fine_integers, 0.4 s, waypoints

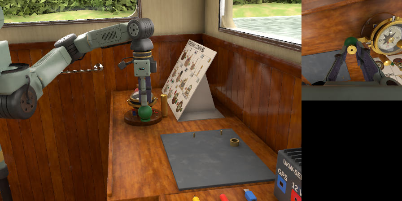R 651 30 942, 1 0 -100, 32 95 0, 25. Base. Camera 437 -937 1266, 22 92 -32, 97 -25 -4
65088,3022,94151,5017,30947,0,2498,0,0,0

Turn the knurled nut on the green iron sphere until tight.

65002,3057,94056,8340,30249,-3,1581,-2,-3,2
